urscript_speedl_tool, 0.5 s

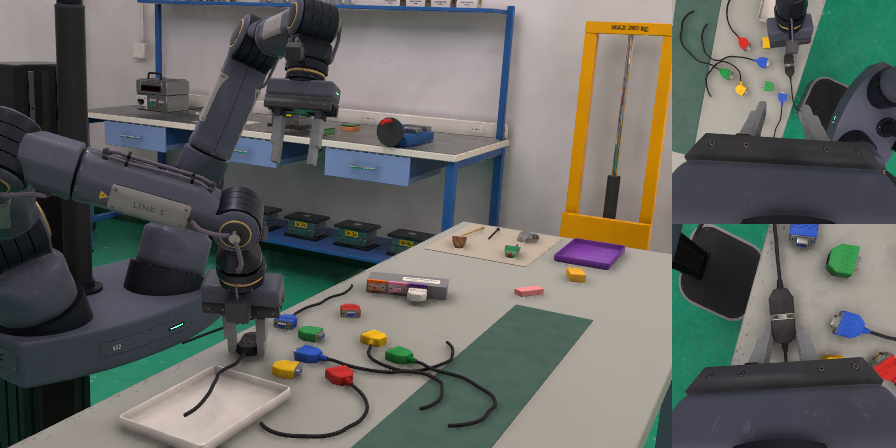R -113 461 1137, 4 94 34, 99 0 -11, 33. L -58 199 1278, -10 94 -32, -95 0 30, 50. Camera 480, 1 23 97, 100 -4 0

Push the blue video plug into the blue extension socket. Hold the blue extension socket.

speedl(in_tool([0.000, 0.000, 0.000, 0.00, 0.00, 0.00]), a=5) # right
rq_move(139) # right
speedl(in_tool([0.000, 0.000, 0.000, 0.00, 0.00, 0.00]), a=5) # left
rq_move(139) # left
